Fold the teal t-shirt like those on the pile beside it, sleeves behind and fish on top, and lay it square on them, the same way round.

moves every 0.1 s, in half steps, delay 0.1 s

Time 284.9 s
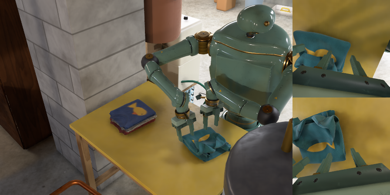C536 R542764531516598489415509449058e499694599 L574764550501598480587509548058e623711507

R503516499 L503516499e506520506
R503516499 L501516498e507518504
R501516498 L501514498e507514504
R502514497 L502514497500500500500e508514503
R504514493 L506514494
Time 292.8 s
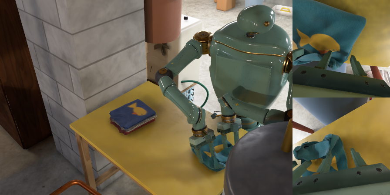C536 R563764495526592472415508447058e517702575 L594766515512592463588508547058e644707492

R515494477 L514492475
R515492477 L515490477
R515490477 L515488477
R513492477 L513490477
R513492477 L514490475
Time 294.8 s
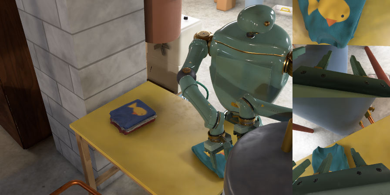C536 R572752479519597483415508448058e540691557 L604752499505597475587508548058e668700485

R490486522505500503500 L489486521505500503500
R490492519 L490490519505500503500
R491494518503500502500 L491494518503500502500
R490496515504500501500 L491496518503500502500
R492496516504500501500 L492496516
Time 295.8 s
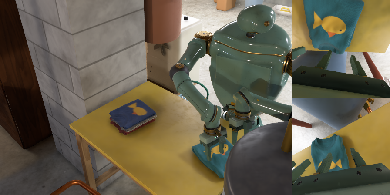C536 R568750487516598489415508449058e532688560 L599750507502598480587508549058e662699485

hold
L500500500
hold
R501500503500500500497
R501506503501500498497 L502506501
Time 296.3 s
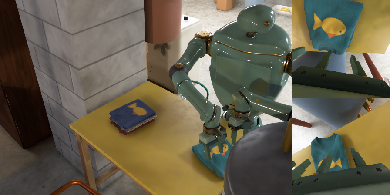C536 R567750487516598489415508449057e532688560 L598750507502598480587508549058e662699485

R502514501499500497497 L503512502497500501497
R502520501 L505518503e504522505
R501522503499500497497 L505522503497500501500
R500524500498500496500 L505526503497500501500
R500526500498500496497 L505526503496502502495
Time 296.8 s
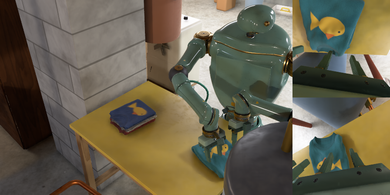C536 R568755487518598488415510449051e532692561 L599755508501598478587510549055e663704487

R501528503498498496500 L507528504494502501500
R501530503498498496497 L507530504
R501532503499500494500 L507530504496500499500
R500530500499500494497 L507528504494500501496
R502528501498500496500 L507528504
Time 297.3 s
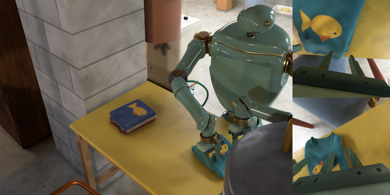C536 R567763487523597487416513448042e532698562 L601763509500597474587512547046e664710488

R502526501498500496500 L507528504496500502500
R501526503 L505526503496502502500
R502524501499500497496 L505522503494502501497
R502520501498498496500 L506520502
R502516501 L503516502
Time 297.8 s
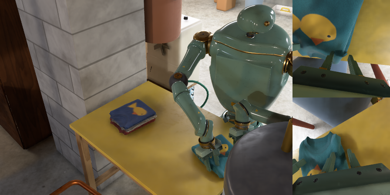C536 R568770488526596486416515447038e532703563 L602770509499596471588515546043e666714490

R499508502 L502508501
hold
hold
hold
hold
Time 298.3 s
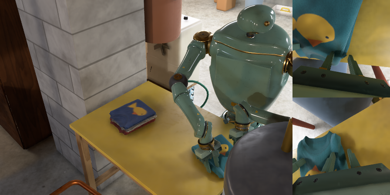C536 R568771488526595486417515447038e532703563 L602771509499596471588515546043e666715491

R500500500
R502502501 L500502500
R503504499 L500504500
R503506499 L500504500
L501504498
R502504501 L501504498
R503504499 L501504498
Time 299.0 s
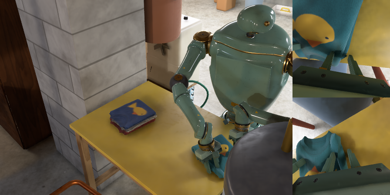C536 R568773487526595486417515447038e533704563 L602772509499596471588515546043e666716491

R503504499 L500504500
L500504500
R500502500 L500504500
hold
R502504501 L503502499
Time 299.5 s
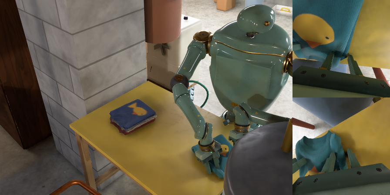C536 R568773487526595486417515447038e534704563 L602773509499596471588515546043e667716491

L503504499
L500504500
L500502500
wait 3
R501504498
L500504500
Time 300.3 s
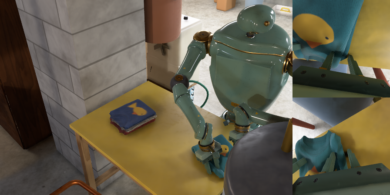C536 R568773487526595486417515447038e534705563 L602773509499596471588515546043e667717491

R502504501500500500495 L499504497500500500495
R503504502 L497504498
R505504503 L495504497501500498495
R505504503499502502495 L495504497
R508504503 L495504497500500500495
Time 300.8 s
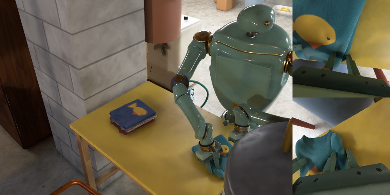C536 R569773488527595486417516447028e534705563 L601773508499596471588515546033e666717491

R506504502500500500495 L493504496
R508504503 L493504496501500498495
R505504503500500500495 L493504496
R505504503 L497504498499498497495
R502506501500500500497
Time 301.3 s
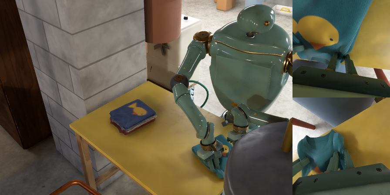C536 R570773489527595486416516447018e533705563 L600773507499596470588515546019e665717491

R502506501 L501506498500500500497
hold
hold
hold
hold
R502506501499500502495 L500506500501500498495
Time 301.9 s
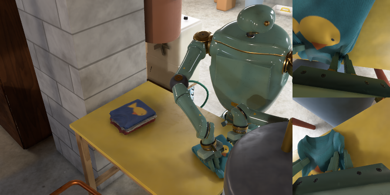C536 R571773489527595486416516447016e533705563 L599773507498595470587516546017e665717491

R503506502 L498506499
R503506502500500500496 L498506499501500498496
hold
R500506500502500501497 L501506498500500500497
hold
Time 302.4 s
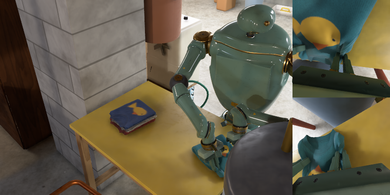C536 R571773489527595486416516447006e533705563 L599773507499595470587516546010e665717491

hold
hold
R500506500500500500497 L503506499501500498497
L503506499501500498505
L500506500499500497505
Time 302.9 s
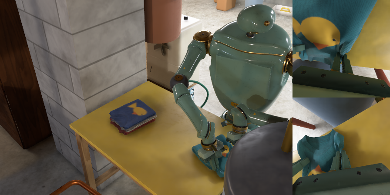C536 R571773489527595486416516447005e533705563 L599773507498596470588516546008e665716491

R502506501499500502505
hold
R500506500
hold
R499500502500498500500 L503502499
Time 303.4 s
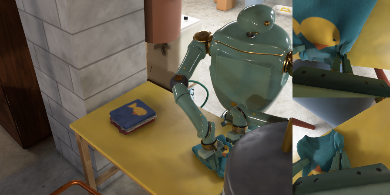C536 R571773489526595486416515447005e533705563 L599773507499595470588515546008e664716491

R499490502498498499500 L502494501499498497500
R498482503496500499500 L499484502498498496500
R497472505496500499500 L498474503496500495500
R498468506495500497500 L496468507495500497500
R497466508495500497500 L495466508495500497500
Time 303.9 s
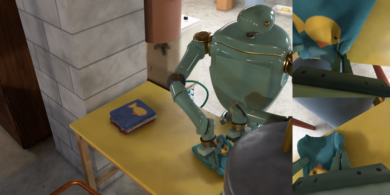C536 R571768490527595483417514446005e529702565 L599768507502595468588514546007e661712490

R496466509495500497500 L495466508495502497500
R494466513495500497500 L496468509495502497500
R494468513495500497500 L494468513495500497500
R493470514495502497500 L494470513493500496500
R493474514495502497500 L494474513493502496500
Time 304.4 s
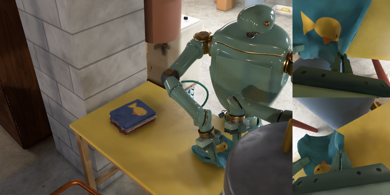C536 R569759493530593478417514446005e521699570 L597760510504593463588514545007e653704488

R494478513495502497500 L493476510495502497500
R496484509497500498500 L495482508497502498500
hold
hold
hold
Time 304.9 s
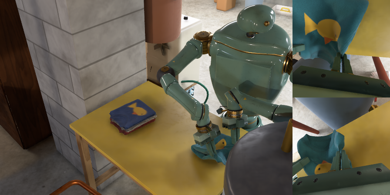C536 R568756494531592475417514446005e518698572 L596756511505592460589514543007e649700488

R500498500
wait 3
L499500502
R499498502
R498494503499502497500 L499494504
R496484509498502496500 L497482508497502501500
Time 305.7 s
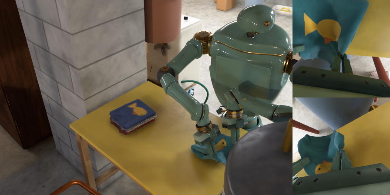C536 R568755494532591475416514447005e518698573 L596756512505592460589514543007e649699488

R493476514497502498500 L494474513
R491470518497502498500 L493470514496502499500
R490468519497504498500 L493468517497504498505e473470504
R491466521497504498500 L492466519497504498500e475470505
R487464523497504498500 L491464518497504498500
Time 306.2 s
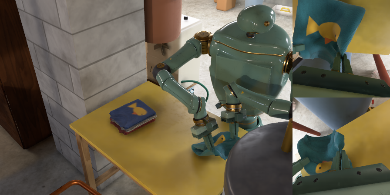C536 R565748499533590471415514449005e512696578 L594748515505590457591514540007e643692489

R486462525498504499500 L488462518497504498500
R485464526500506500500 L487464520498506499500
R482464527500506500500 L486462522500506500500
R481462528500506500500 L486462522502508501500
R479460532501508498500 L485462523500508500500
